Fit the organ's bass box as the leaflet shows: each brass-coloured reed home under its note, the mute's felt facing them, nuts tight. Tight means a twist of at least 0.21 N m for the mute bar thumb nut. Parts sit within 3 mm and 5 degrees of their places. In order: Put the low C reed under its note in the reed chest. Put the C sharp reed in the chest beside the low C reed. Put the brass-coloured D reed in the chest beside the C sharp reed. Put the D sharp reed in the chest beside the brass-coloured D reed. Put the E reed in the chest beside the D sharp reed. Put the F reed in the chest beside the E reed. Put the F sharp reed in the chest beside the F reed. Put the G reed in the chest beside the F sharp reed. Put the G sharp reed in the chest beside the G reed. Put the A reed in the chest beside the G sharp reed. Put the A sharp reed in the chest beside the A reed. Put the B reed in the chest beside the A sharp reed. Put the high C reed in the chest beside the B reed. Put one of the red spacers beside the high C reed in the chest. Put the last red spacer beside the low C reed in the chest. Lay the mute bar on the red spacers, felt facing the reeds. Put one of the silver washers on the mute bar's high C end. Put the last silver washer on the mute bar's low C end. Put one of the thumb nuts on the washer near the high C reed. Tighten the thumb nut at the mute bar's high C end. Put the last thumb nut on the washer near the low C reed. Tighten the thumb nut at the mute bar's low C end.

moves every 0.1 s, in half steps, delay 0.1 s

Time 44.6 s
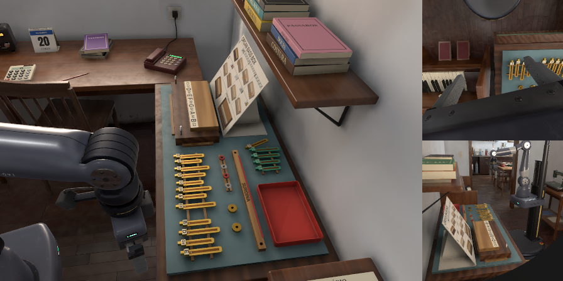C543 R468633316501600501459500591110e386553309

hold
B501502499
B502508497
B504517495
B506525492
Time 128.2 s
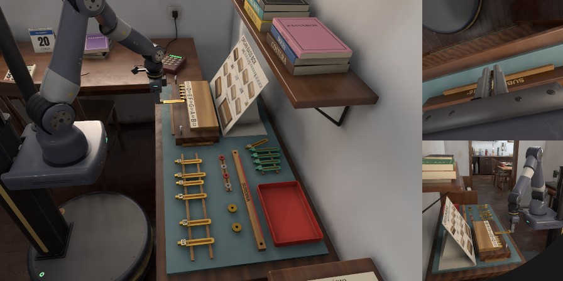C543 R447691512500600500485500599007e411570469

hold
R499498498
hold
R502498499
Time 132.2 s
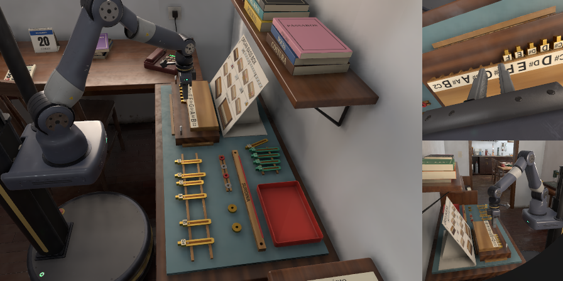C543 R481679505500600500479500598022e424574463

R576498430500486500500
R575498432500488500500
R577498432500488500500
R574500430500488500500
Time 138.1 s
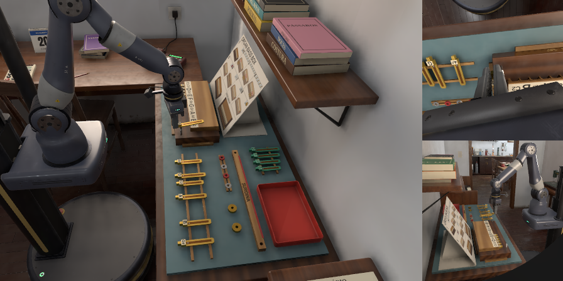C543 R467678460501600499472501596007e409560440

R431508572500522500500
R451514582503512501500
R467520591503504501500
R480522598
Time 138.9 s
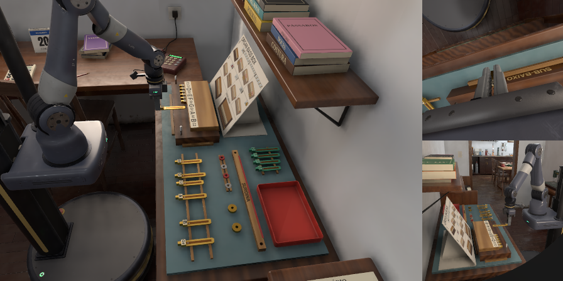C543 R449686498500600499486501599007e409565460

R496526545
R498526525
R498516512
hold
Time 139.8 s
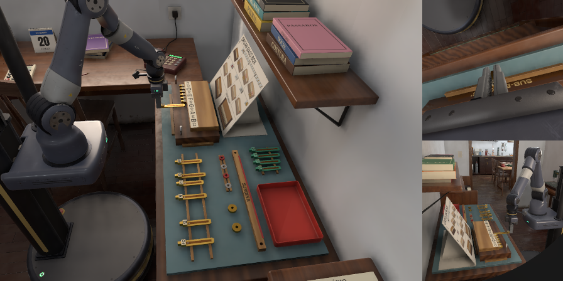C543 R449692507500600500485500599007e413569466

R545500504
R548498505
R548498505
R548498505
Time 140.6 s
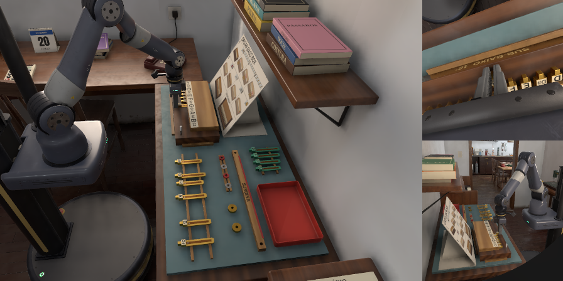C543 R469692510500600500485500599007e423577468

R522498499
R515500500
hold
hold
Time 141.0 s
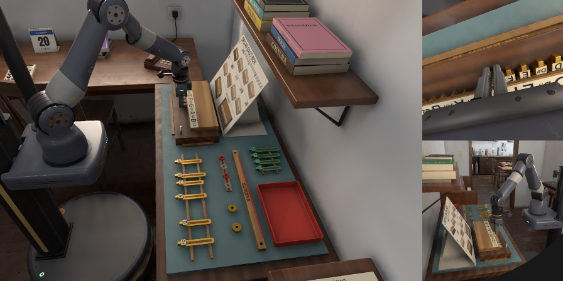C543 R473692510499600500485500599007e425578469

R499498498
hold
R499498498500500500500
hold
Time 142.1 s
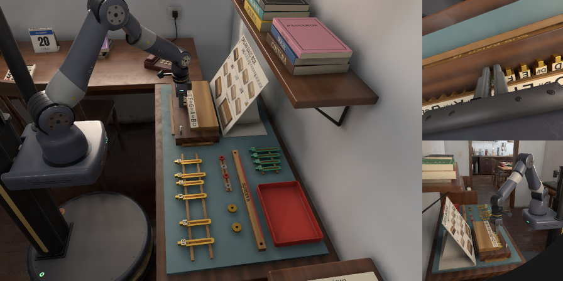C543 R473692510499600500485500599017e425578469

hold
hold
R499486498
R499464498
R494446485501500497500
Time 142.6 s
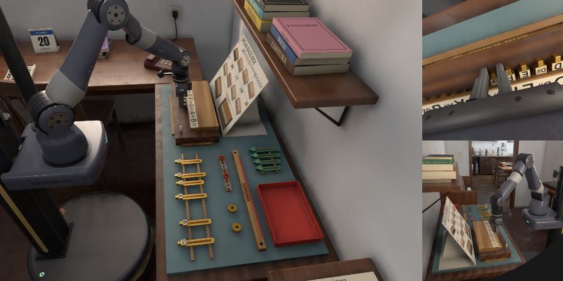C543 R473690510499600500485500599017e424576468

R485438461501500497505
R484450433500500500500
R491470410
R499488398
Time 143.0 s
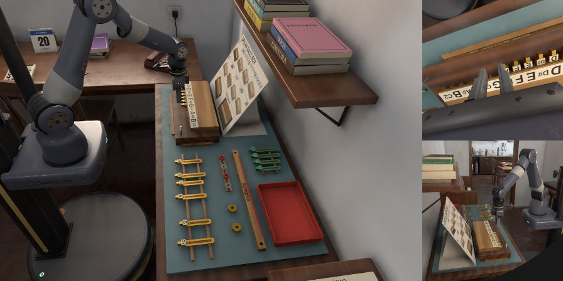C543 R471679500500600500485500599022e417568457

R503496396
R502498394
R502498394
R503500396
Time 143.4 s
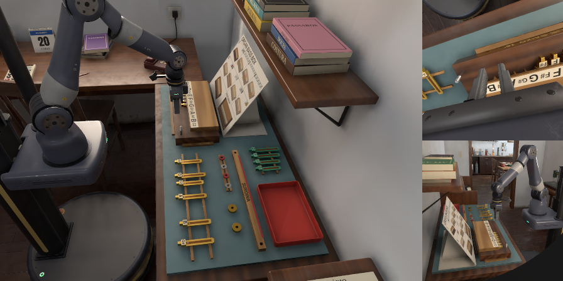C543 R471678477500600500485500599022e415563446

R503500396
R503498396
R503498396
R503500396
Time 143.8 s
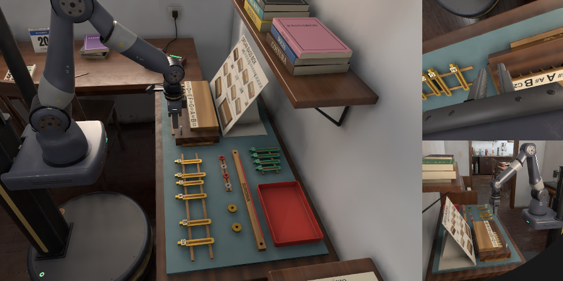C543 R472679454500600500485500599022e413561437

R503502396
R503506396
R504512398500500500510
R503522403
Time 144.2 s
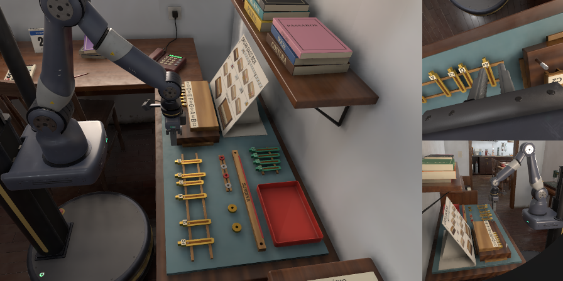C543 R473680431501600500485500599022e414561428

R503532411498500501500
R503538437
R503540466
R500526489
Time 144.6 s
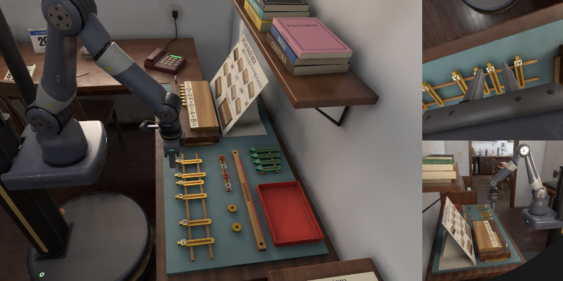C543 R474687415500600500485500599032e421564422

R498510496
hold
hold
R500502500500500500485
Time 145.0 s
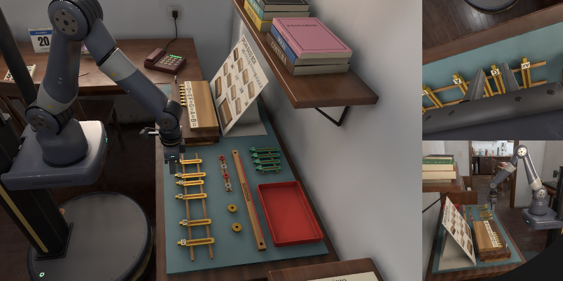C543 R474689414500600500485500599032e422565421

R500516500
R499532498
R499540498
R501540497
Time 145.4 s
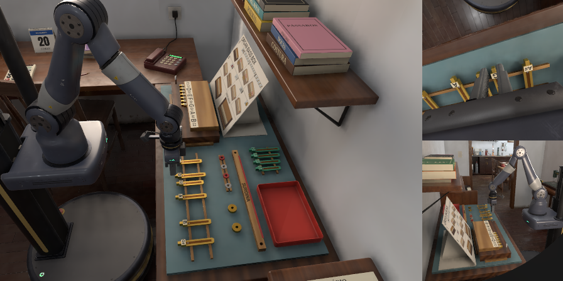C543 R474695413500600500485500599017e426568421

R501530497
R502516499
R504506500
R504504500
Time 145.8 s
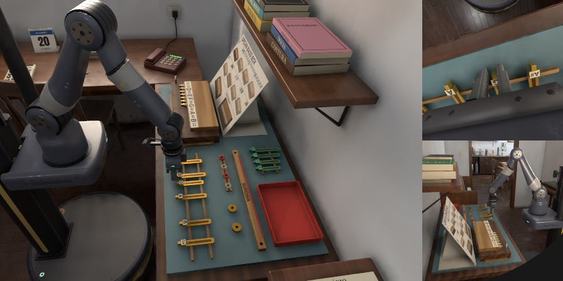C543 R475700413500600500485500599017e430570420

hold
R500500500
R500498500500500500483
hold
hold
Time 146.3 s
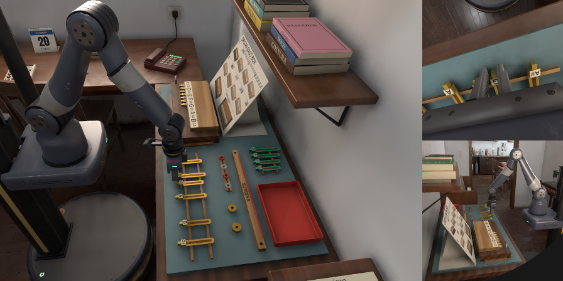C543 R476700413500600500485500599013e431571420

hold
hold
hold
R498476501
R497452503
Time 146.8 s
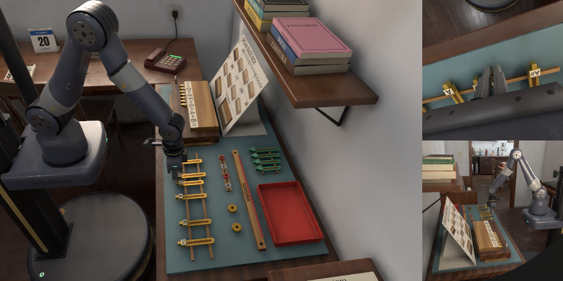C543 R475700413500600500485500599007e429570420

R495430513
R490418526
R479422553
R471442574
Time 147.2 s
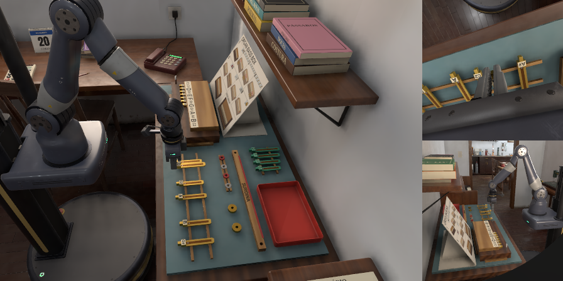C543 R474684418500600500485500599007e416562425

R466468587
R464486592
R461496596
R463498595
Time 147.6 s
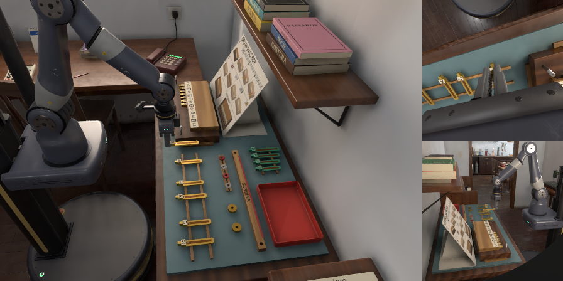C543 R466678438500600499485501599007e407558432

R464500597
R464502598
R468506597502500499500
R471512598
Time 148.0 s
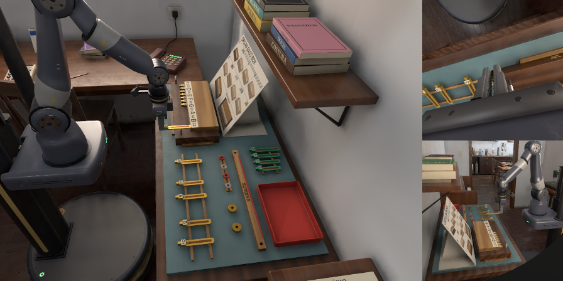C543 R458678459500600499485501599007e404558440

R477518597
R481522598
R484526599
R487530595
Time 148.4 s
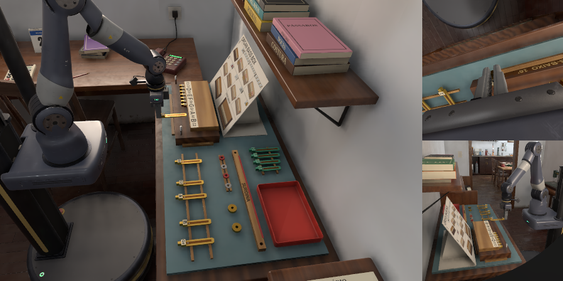C543 R452683484500600499485501599007e408561450

R490530583
R492530567
R493530544
R495528524
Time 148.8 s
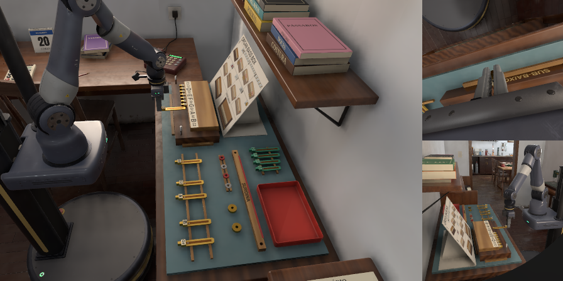C543 R450689498500600500485500599007e412567461

R498518510
hold
hold
hold
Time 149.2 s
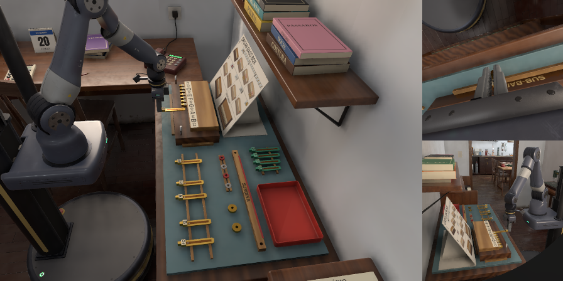C543 R450692500500600500485500599007e413568463

hold
R518498501
R537498504
R545500504
R544500505499500498500
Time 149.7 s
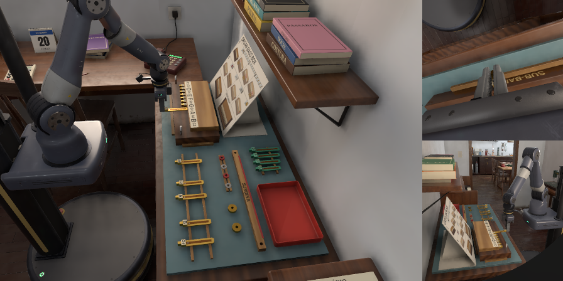C543 R455692501499600500485500599007e416570464

R545500504
R548500505
R546500506
R544500505
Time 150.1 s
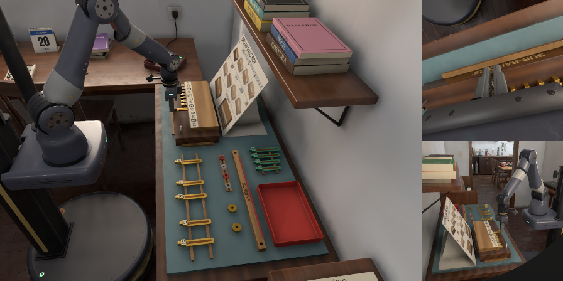C543 R466692503500600500485500599007e422573465

R538500503
R529500501
R520500500
R513500501
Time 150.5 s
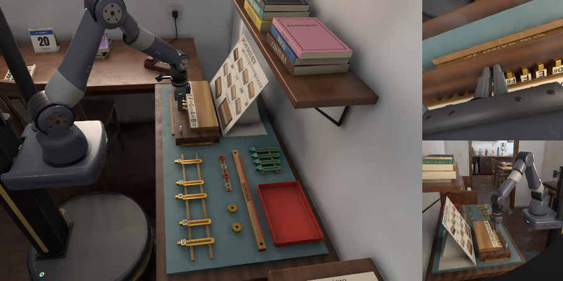C543 R473692504500600500485500599007e425576465

hold
hold
R499498498500500500500
hold
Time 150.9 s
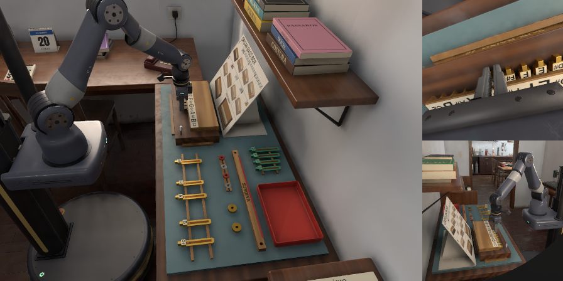C543 R474692504499600499485500599007e426576465

hold
hold
R501500497500500500510
hold
hold
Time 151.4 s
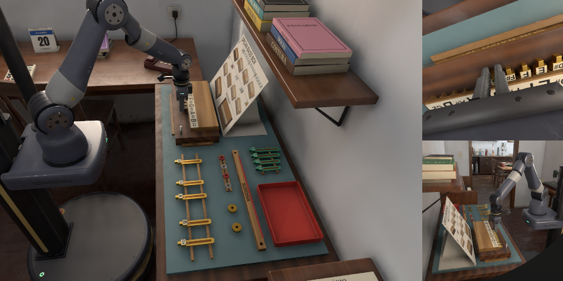C543 R474692504499600499485501599017e426577465

hold
R499496498
R500480500502500499500
R499460498
R491444480
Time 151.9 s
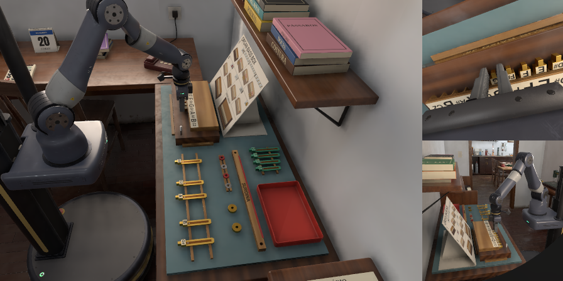C543 R474690504500600500485500599017e424575464

R485438456500502500505
R489454429
R497476408500500500500
R503492396
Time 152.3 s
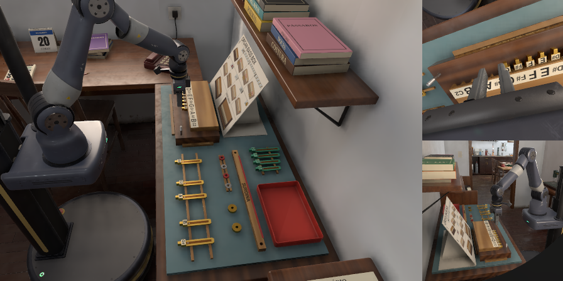C543 R472679492500600500486500599022e418567454

R505498391
R505498395
R505498395
R506498395
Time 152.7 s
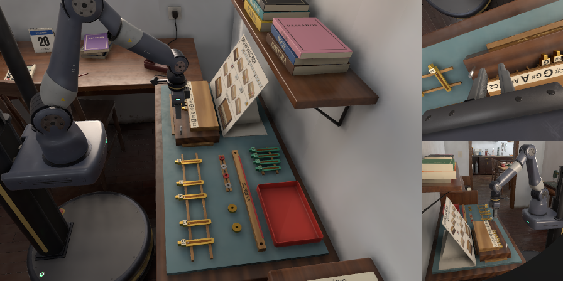C543 R474678469500600500486500599022e416563443

R506500395
R506500395
R506500393
R506500395500498500500
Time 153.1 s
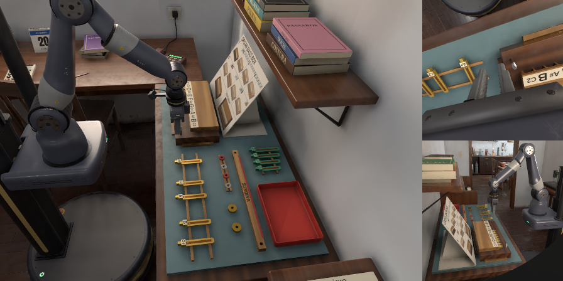C543 R475678446500600500486500599022e415562434

R507498396
R506498395
R507500396
R508500394
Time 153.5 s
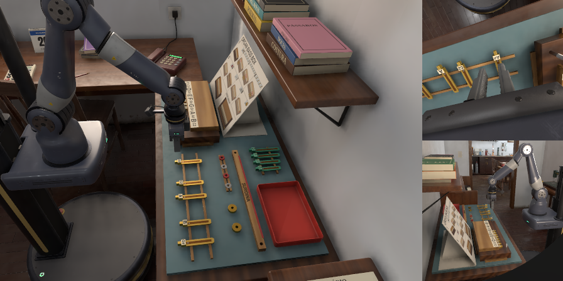C543 R477678423500600501485499599022e416562425

R507500396
R507500396
R507500396
R506500395
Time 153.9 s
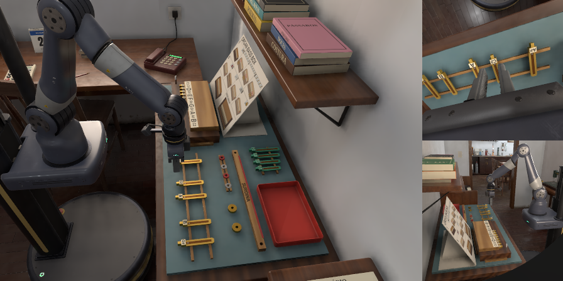C543 R479679400500600501485499599022e419564415

R507498396
R507500396
R507504396498500501510
R507508396
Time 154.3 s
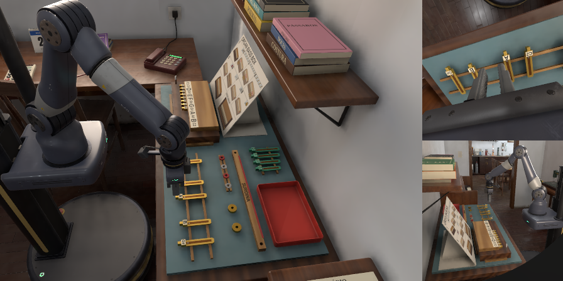C543 R481679377500600501485499599024e422568405

R507514396
R507524405
R504536415
R504540444
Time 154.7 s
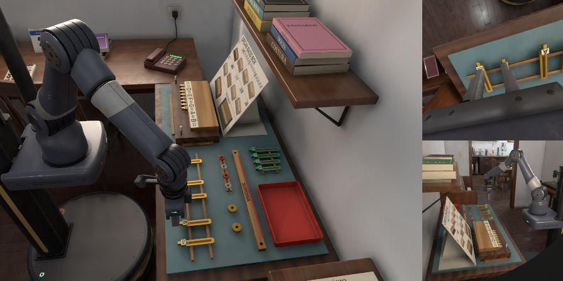C543 R482683355500600500485500599032e427576393

R501538473
R499524494
hold
hold
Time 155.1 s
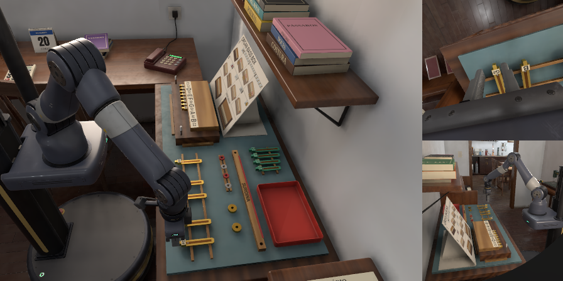C543 R483690349500600500485500599032e429580389

R500498500
R500500500500498500485
R498512501
R499528503500500500500
